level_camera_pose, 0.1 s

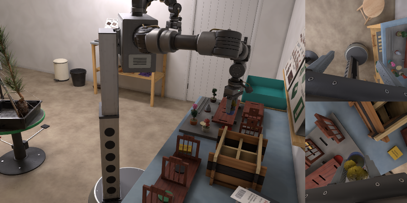R 416 527 1145, 0 100 0, -72 0 -69, 43. L 158 308 1852, 0 100 0, 65 0 -76, 110. Base. Camera 732, 2 40 92, 100 -4 0
R604632536500600500428500431043 L540577713500600500565500424110 B500500500

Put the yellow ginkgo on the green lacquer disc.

R604632536500600500428500431033 L539577713500600500565500424110 B500500430
